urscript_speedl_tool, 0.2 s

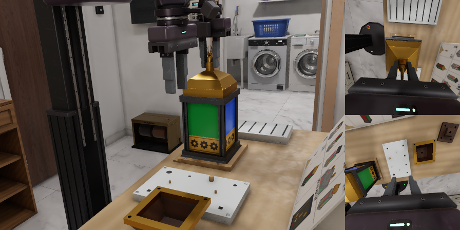R 1 129 629, 0 100 0, -55 0 -84, 34. L 99 122 872, 1 100 1, 86 0 -50, 23. Base. Camera 376, -2 29 96, 100 6 0

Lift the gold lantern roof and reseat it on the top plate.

speedl(in_tool([0.000, 0.000, 0.000, 0.00, 0.00, 0.00]), a=5) # right
rq_move(176) # right
speedl(in_tool([-0.002, 0.000, 0.003, 0.00, 0.00, 0.00]), a=5) # left
rq_move(161) # left
set_base([0.000, 0.000, 0.00])
